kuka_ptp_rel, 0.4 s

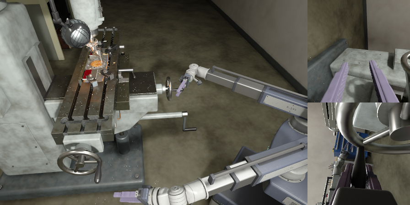R joints -4 134 160 81 -95 -8, 705 116 780, -16 97 -16, 14 -14 -98, 24. L joints 59 70 94 51 -36 -141, 533 765 732, 81 46 -37, 27 27 93, 41. Torso joints 330. Camera 205 952 1551, 48 -58 -66, -77 -64 0

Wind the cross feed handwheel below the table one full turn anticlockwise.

R: PTP_REL {A1 -2.04, A2 -9.6, A3 -10.2, A4 -18.91, A5 7.49, A6 -13.38}
R: GRIP(18.4)
